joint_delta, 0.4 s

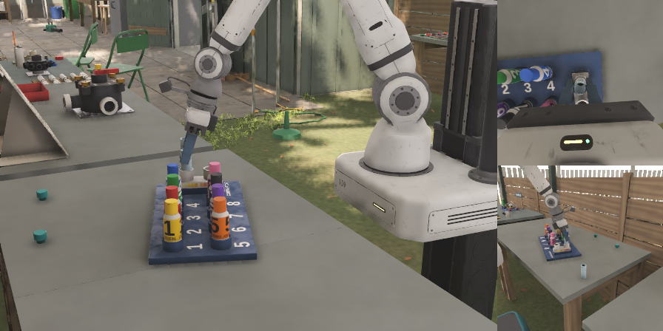R joints 25 21 126 13 15 -22, 500 -192 940, 30 -8 -95, -26 -97 0, 23. Torso joints 515. Base. Camera 857 1158 1383, -34 -89 -32, -93 36 -1

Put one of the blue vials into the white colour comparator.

R500507502508491492513 B500500500
